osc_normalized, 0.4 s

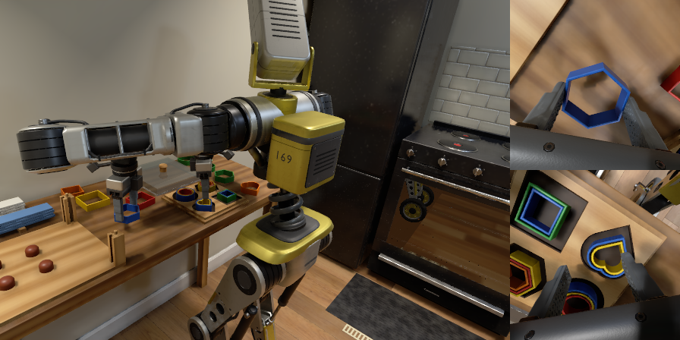R 279 14 68, -6 -7 -100, -74 67 0, 62. L 326 271 62, 1 0 -100, 53 -85 0, 67. Base. Camera -483 687 588, 59 -71 -39, -74 -67 10

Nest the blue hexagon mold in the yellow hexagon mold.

[0.380, -0.324, 0.055, 0.039, -0.028, -0.023, -0.38, 0.069, -0.535, 0.111, 0.000, -0.002, 0.014, -0.15, 0.000, 0.000, 0.000]
